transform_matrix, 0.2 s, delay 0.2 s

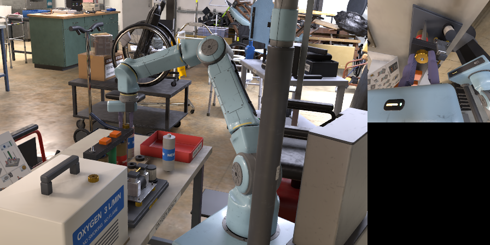R 616 -39 242, -1 0 -100, -63 -77 0, 25. Base. Camera -419 925 735, 59 -74 -32, -77 -64 4
matrix: 0.773 -0.635 -0.009 0.616 -0.635 -0.773 0.001 -0.039 -0.008 0.005 -1.000 0.242; gripper: 0.025
base: 0.000 0.000 0.000

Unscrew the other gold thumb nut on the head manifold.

matrix: 0.775 -0.631 -0.009 0.616 -0.632 -0.775 0.001 -0.039 -0.008 0.005 -1.000 0.243; gripper: 0.035
